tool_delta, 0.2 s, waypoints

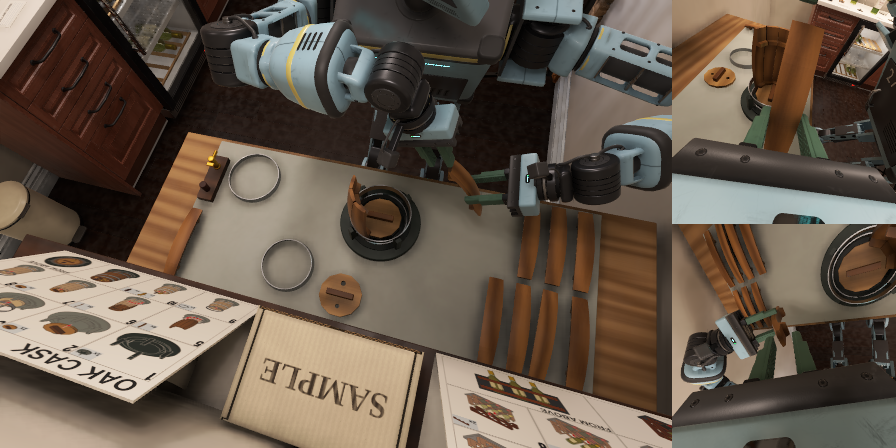R 125 601 347, 42 90 -11, -84 44 32, 24. L 207 712 336, -86 48 18, 21 1 98, 37. Base. Camera 929, -10 93 35, 99 11 0

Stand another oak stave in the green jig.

R493491500502496485500 L502500500501501498490 B500500500
